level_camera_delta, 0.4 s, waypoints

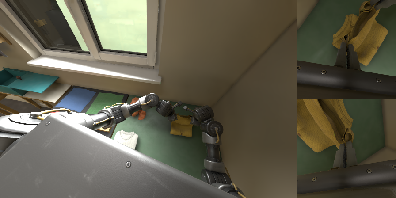R 321 652 317, 17 93 32, 36 -36 86, 4. L 195 648 342, 52 82 23, 20 14 -97, 4. Base. Head 22 53. Camera 787, 0 80 60, 100 0 0

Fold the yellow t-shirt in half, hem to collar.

R507537534487501503501 L505538534491503503502 B500500500 E499500
